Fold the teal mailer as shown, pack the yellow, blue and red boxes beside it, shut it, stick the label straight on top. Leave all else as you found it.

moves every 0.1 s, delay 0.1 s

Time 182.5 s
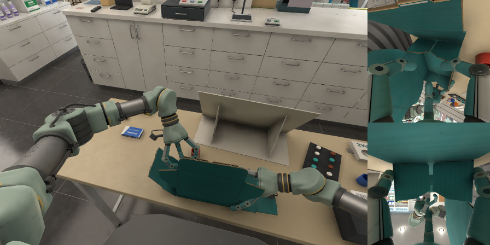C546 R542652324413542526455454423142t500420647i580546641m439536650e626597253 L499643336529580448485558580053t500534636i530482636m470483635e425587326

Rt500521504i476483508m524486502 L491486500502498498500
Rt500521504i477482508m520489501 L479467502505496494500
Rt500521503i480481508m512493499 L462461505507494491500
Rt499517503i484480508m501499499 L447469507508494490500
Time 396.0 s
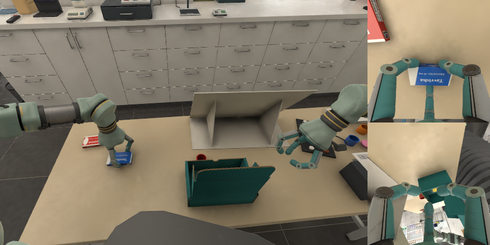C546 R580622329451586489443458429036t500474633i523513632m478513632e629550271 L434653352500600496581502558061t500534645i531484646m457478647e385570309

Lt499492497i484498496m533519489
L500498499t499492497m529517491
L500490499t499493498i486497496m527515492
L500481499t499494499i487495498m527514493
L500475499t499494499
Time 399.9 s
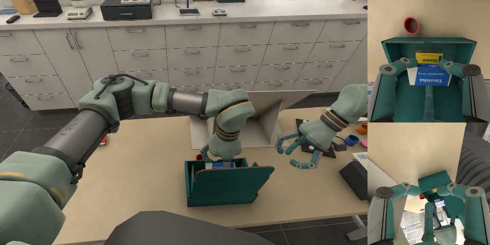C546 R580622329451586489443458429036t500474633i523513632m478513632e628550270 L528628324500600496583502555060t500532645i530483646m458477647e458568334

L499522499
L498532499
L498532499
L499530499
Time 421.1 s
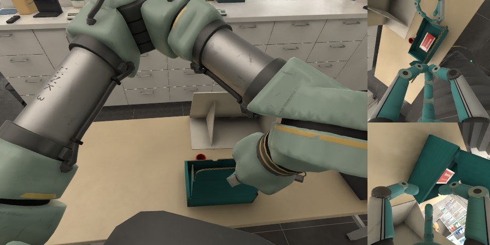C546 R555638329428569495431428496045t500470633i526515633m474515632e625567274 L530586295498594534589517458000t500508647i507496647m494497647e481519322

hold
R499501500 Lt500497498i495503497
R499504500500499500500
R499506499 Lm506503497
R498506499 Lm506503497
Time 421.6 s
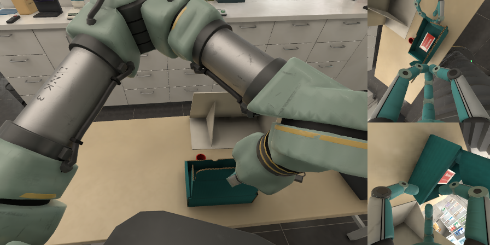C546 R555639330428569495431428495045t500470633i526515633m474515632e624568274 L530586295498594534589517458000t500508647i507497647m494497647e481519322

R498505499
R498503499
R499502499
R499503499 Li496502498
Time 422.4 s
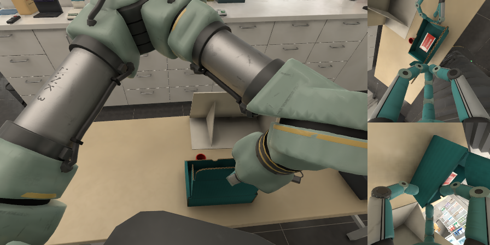C546 R555641330428569495431428495046t500470633i527517632m475517632e623570275 L530587297497594534590517459000t500508647i507497647m494497647e480520323

R496509498 L499502504
R496510498500500499500i498496501m498496502 L499501503
Ri499494502 L498499509498500500500m505503497
L497498517495499499500
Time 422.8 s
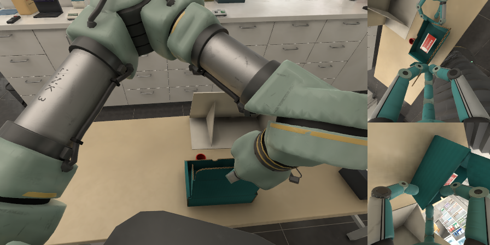C546 R554642330428569495431428494046t500470633i526518632m474517632e623571276 L530588299497594533590517459000t500508647i507497647m494497647e479520324

Rm498495501 L497498522492499499500
Ri500494501 L497499522492500499500
Ri500493501 L498499519492500499500
Rm498494502 L498500517492500499500
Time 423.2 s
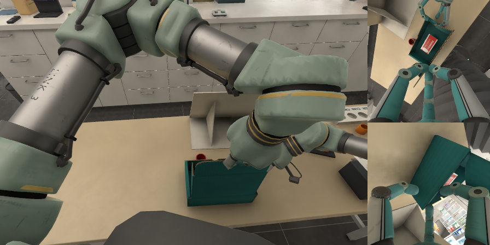C546 R554642330428569495431427494046t500470633i526517632m474517632e623571276 L529588306498597524590512458000t500508647i507497647m494497647e471523327

L498501517492500499500
Ri499493501 L497501518492500499500t500497498e483515509
L497502518491500500500
Ri499493501 L497502518491500499500
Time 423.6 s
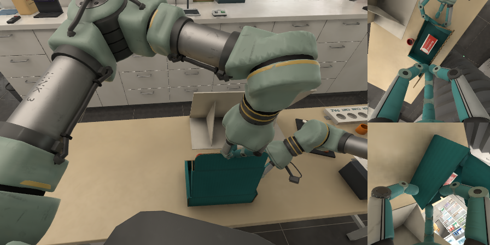C546 R554642331428569495431427494045t500470633i526517633m474516632e623571276 L529588312499599514590507457000t500509646i507497647m494497647e465528331

Ri500492501 L498503518491500499500
Rm497494502 L498504518491500499500
Rm497494501 L498505518490500499500
Ri499492500 L497505517491500499500
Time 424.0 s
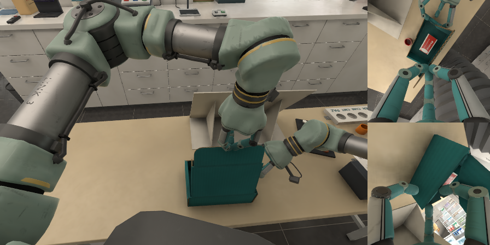C546 R554641331428569495431427494045t500470633i526516633m474515633e623571276 L529590318500600502590501457000t500509646i507497647m494497647e461532333

L498503512494500499500
hold
hold
Rm496494501
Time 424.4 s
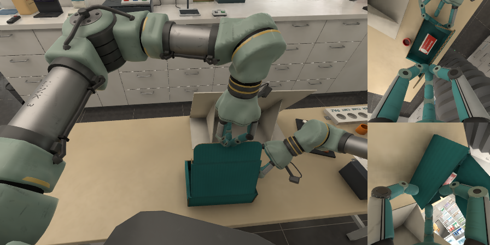C546 R554641330428569495431427494045t500470633i526516632m474515632e623571276 L529591321500600496590498457000t500509646i507497647m494497647e459534333

Ri500492500
Lm505502497
hold
Rm496495502 L499500501
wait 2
L498501505496501500500
R501508498 L497503510492501500500
L497505513489501499500
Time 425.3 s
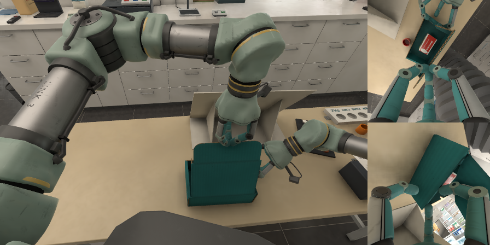C546 R554641331428569495431427494045t500470633i526516632m474515632e623571276 L528591322500600493590496456000t500509646i507497647m494498647e458535334

R502508499 L497505512489500499500
Ri500491501 L498506510488500499500
Ri500491500 L498506510488500499500
L498507509487500499500
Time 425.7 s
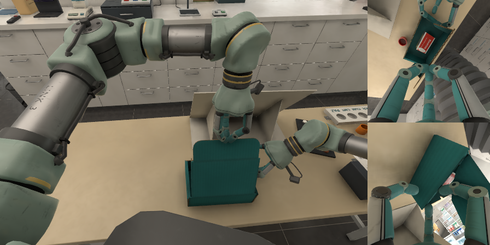C546 R555641330428569495431427494045t500470633i526515633m474515633e624571276 L528593326502598478590489457000t500509646i507497646m494498647e457539334

L498509509486500499500
Ri501491500 L498510508486500499500t500497499i495501498
L499511507487500500500t500493496i491504495m510504494
L499512505489501500500t500484491i480510487m521510485
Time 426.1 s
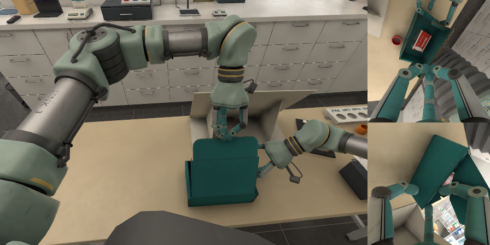C546 R555641330428569495431427494045t500470633i526515633m474515633e624570275 L528595329503593462590481460000t500509646i507498646m494498647e458543335

L499513503489501500500t500476484i471515476m531515474
Rm496495501 L499515502490501499500m531515474
L499515501490500499500t500477485
L500513499m531515474
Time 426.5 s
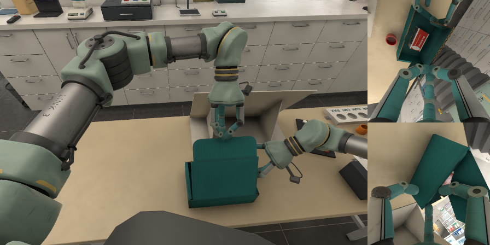C546 R555641330428569494431427494044t500470633i526515632m474515633e624570275 L528598331504587451589475462000t500507645i506498645m494499646e460547335

Lt500477485
hold
Ri501492501 L500506494499501501500
hold
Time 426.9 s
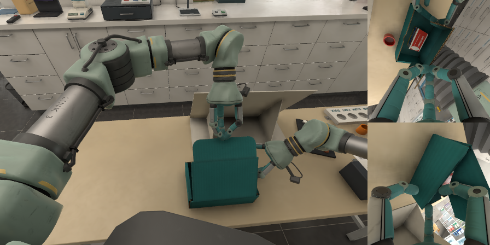C546 R555641330428569494431427494044t500470633i526515632m474515633e624570275 L528598332504586449589474463000t500507645i506498645m494499646e460548335

Rm495494501
Ri502492501 L500508494
L501516495497499500500
L501524495494498500500
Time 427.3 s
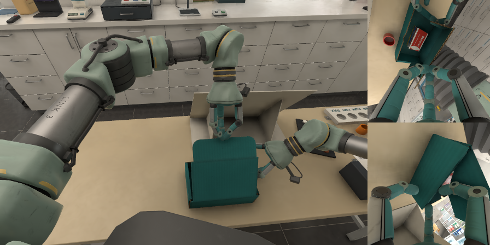C546 R555641330428569494431427494044t500470633i526515632m474515633e624570275 L528599332504586448589473464000t500507645i506498645m494499646e460548335

L502528494492499500500
Ri502493501 L502524494493500500500
L502519494494500499500
L501517493495500499500
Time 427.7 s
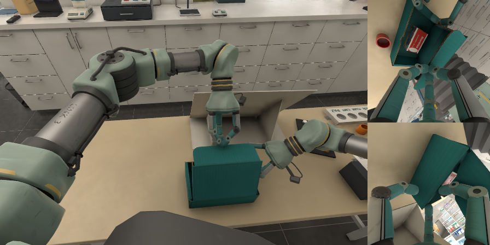C546 R555641330428569494431427494045t500470633i526515632m474515633e624570275 L528607331505580441590470468000t500506645i507497646m494498646e462555335

L501516491496500499500t500478486
L502514490497500500500
L502513488497500500500i473516477m530516476
L501510488i473516476m530516475
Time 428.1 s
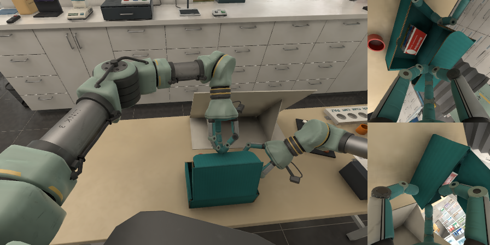C546 R555641330428569494431427494045t500470633i526515632m474515633e624570275 L528612328506578437590469469000t500506645i505497646m495497646e462559335

Ri503493502m496494501 L501507491498500499500t500484490i479513483m524513482
L500503495t500491494i486509490m516508489
Lt500497498i495504496m508503496
L500500499500500500500t500500499i499502498m504501498
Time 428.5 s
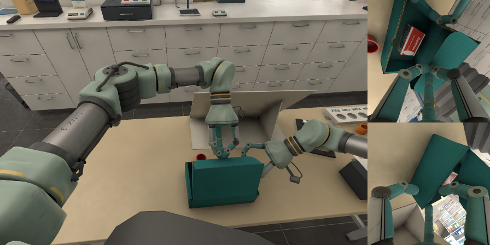C546 R555641330428569494431427494045t500470633i526515632m474515633e624570275 L529614326506576436590467470000t500507646i506497646m495498646e461562335

Lm504500498
hold
hold
L499492503502500500500
L498484506504500500500
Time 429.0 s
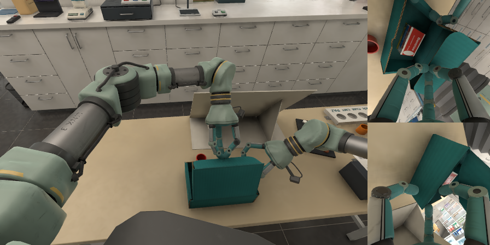C546 R555641330428569494431427494045t500470633i526515632m474515633e624570275 L529614326506576436590468470000t500509646i508497646m495497646e461561335

L498477506507500501500
Ri503494502 L499476502508500501500
L500475498508500501500t500502501i500500501m500498501
L500476494507500500500t500500501i499501501
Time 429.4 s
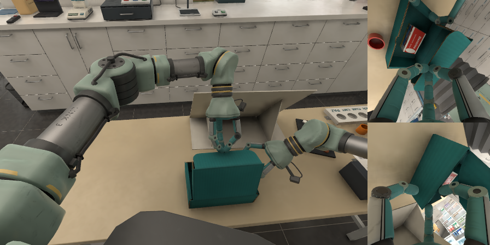C546 R555641330428569494431427494045t500470633i526515632m474515633e624570275 L528607328505582442590471467000t500509646i508497646m494497646e460554335

Rm496493500 L500476491507500500500i498501500
L500477489507500501500t500498500
L500476489506500501500t500497500m502500500
Ri504494502 L500477489505500501500t500496497i493504495m507503495
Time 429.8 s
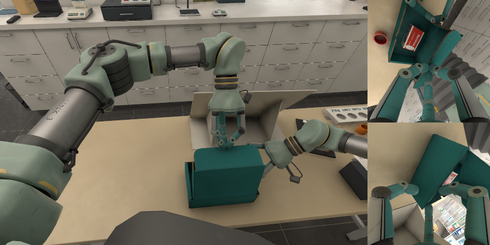C546 R555641330428569494431427494045t500470633i526515632m473515633e624570275 L529598325504586450590475465001t500509647i508497647m494495648e458548335

L500479492503500500500t500495496i491505494m509504494
L499481496t500498498i495503497m505502497
L499482500
L499484501t500498499
